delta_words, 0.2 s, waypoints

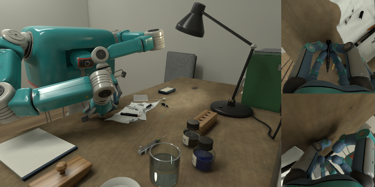R -168 305 678, -22 75 62, -25 -66 71, 6, tips 0 0 123, 19 0 91, 0 19 91, -19 0 91. L -123 284 758, 25 96 -12, 95 -27 -16, 11, tips 0 12 122, 12 0 122, 0 -12 122, -13 0 122. Camera 315, 0 31 95, 100 1 0

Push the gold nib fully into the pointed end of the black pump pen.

R away 1 tipaway 0 open 1t500499500i500500500r500500502 L left 2 near 7 tipnear 3 cw 1 tipright 6 close 10t499497498i496500498m497506497r508500495
